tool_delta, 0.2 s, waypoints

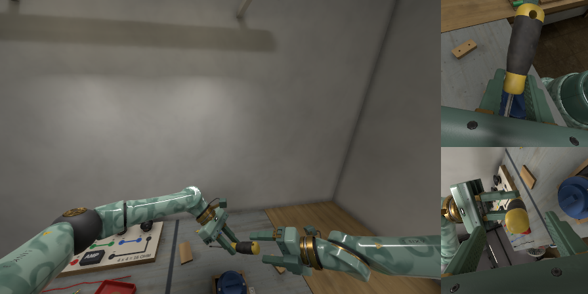R 120 437 308, -76 50 42, 46 87 -18, 77. L 44 484 347, 69 64 -33, -43 0 -90, 26. Base. Camera 687, 0 35 94, 100 0 0

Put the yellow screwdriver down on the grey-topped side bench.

R500493459500500500500 L476489506503493494490 B500500500
